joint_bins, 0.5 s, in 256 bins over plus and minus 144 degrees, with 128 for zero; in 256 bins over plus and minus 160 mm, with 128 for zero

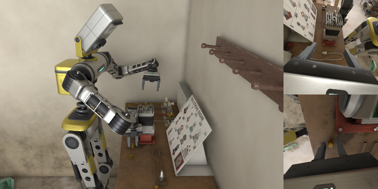R joints 61 24 -106 109 -125 75 -18, 294 -51 22, 0 -1 -100, 93 36 0, 33. L joints 4 55 9 107 -72 97 -68, 353 281 250, -1 -77 -64, -100 1 0, 90. Torso joints 482. Base. Camera 522 -1214 830, -14 91 -38, 99 15 1

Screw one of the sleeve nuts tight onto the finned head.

128 128 128 128 128 128 128 0 128 128 128 128 128 128 128 209 128 128 128 128
